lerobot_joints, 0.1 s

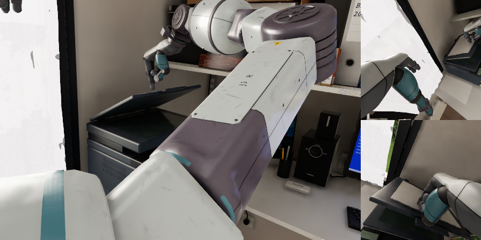R joints -9 125 37 73 132 -58 -22, 809 -511 462, 2 2 -100, 91 41 3, 0, tips 30 55 100, 26 61 154, 8 54 93. L joints 154 15 -73 90 -90 107 -105, 591 -118 675, 0 0 -100, -100 0 0, 119, tips 21 13 152, 30 -130 154, 6 -130 154. Torso joints 440. Camera -94 -213 628, 87 -40 -29, -39 -92 7
{"right_j1.pos": -8.8, "right_j2.pos": 125.0, "right_j3.pos": 37.4, "right_j4.pos": 73.1, "right_j5.pos": 131.6, "right_j6.pos": -58.2, "right_j7.pos": -22.0, "right_grip.pos": 0, "right_thumb_x.pos": 29.9, "right_thumb_y.pos": 54.6, "right_thumb_z.pos": 99.9, "right_index_x.pos": 26.0, "right_index_y.pos": 60.7, "right_index_z.pos": 154.0, "right_middle_x.pos": 8.4, "right_middle_y.pos": 54.3, "right_middle_z.pos": 93.1, "left_j1.pos": 154.4, "left_j2.pos": 15.0, "left_j3.pos": -72.6, "left_j4.pos": 90.1, "left_j5.pos": -89.7, "left_j6.pos": 107.4, "left_j7.pos": -104.8, "left_grip.pos": 100, "left_thumb_x.pos": 21.4, "left_thumb_y.pos": 13.5, "left_thumb_z.pos": 151.9, "left_index_x.pos": 29.9, "left_index_y.pos": -129.6, "left_index_z.pos": 153.6, "left_middle_x.pos": 5.8, "left_middle_y.pos": -130.1, "left_middle_z.pos": 154.5, "t1.pos": 440.1}

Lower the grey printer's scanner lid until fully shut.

{"right_j1.pos": -8.3, "right_j2.pos": 123.2, "right_j3.pos": 35.6, "right_j4.pos": 75.8, "right_j5.pos": 130.9, "right_j6.pos": -55.7, "right_j7.pos": -22.3, "right_grip.pos": 0, "right_thumb_x.pos": 29.8, "right_thumb_y.pos": 54.8, "right_thumb_z.pos": 100.3, "right_index_x.pos": 26.2, "right_index_y.pos": 59.8, "right_index_z.pos": 154.0, "right_middle_x.pos": 8.0, "right_middle_y.pos": 54.6, "right_middle_z.pos": 93.0, "left_j1.pos": 154.4, "left_j2.pos": 14.9, "left_j3.pos": -72.6, "left_j4.pos": 90.0, "left_j5.pos": -89.6, "left_j6.pos": 107.5, "left_j7.pos": -104.8, "left_grip.pos": 100, "left_thumb_x.pos": 21.4, "left_thumb_y.pos": 13.5, "left_thumb_z.pos": 151.9, "left_index_x.pos": 29.9, "left_index_y.pos": -129.6, "left_index_z.pos": 153.6, "left_middle_x.pos": 5.8, "left_middle_y.pos": -130.1, "left_middle_z.pos": 154.5, "t1.pos": 439.7}
